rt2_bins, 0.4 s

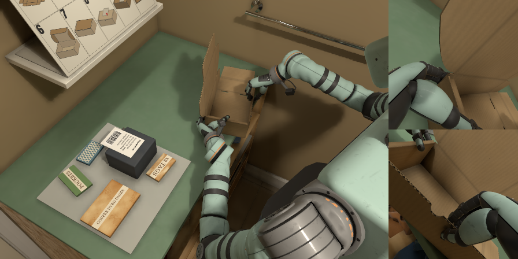R 489 -217 881, 6 4 -100, 80 60 7, 2, tips 13 33 105, 17 49 105, 3 45 106. L 514 -48 875, 34 -92 -18, -85 -38 36, 81, tips 17 9 103, 18 -85 105, 3 -84 105. Base. Camera 23 495 1695, 47 -43 -77, -65 -76 3

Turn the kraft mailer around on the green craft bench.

0 128 128 128 128 128 128 255 131 146 117 127 115 122 129 121 124 130 128 136 128 128 127 49 131 129 129 128 128 128 128 127 128 128 128 128
